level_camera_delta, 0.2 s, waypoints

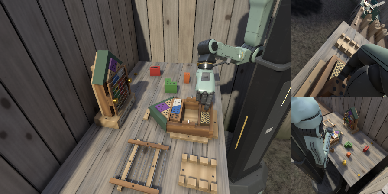R 240 529 620, 1 100 0, -29 0 -96, 19, tips 20 30 148, 20 81 150, 8 54 75, -13 52 67. Base. Camera 637, -6 59 80, 99 10 0

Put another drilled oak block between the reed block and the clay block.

R501511500500500500485t503519496i503481495m500499501r500500500 B500500500
